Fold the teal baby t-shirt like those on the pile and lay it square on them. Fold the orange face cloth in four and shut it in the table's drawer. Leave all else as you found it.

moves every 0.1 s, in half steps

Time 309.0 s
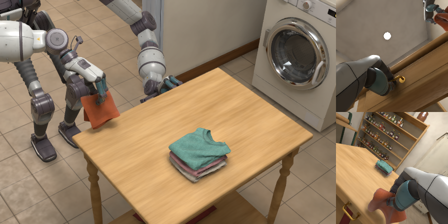C542 R446783584521597485578474442004t523541654i528566654m506565654e299727590 L524838654562500421500600500000t521444651i530436653m507440652e476841808

L488490514
L485490518
L485490518m500506497
L485490518
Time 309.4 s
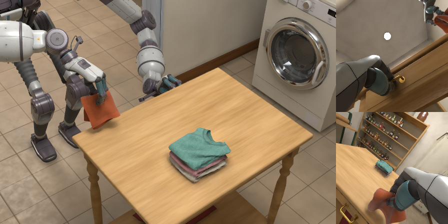C542 R446783584521597485578474443004t523541654i528566654m506565654e299727590 L522838656562501421500600500000t520444651i530436653m506440651e475840810

L487488518
L487488520
L487488520
L487488520
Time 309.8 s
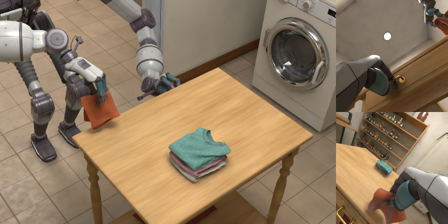C542 R446783584521597485578474442004t523541654i528566654m506565654e299727590 L520838659562501421500600500000t520444651i530436653m505440651e475839813

L487488520
L487486520
L487486518
L489486519
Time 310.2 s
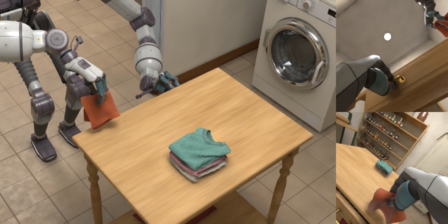C542 R446783584521597485578474443004t523541654i528566654m506565654e299727590 L518838661562501421500600501000t520444651i530436653m505440651e474838815

L490486517
L492486513
L494486511
hold
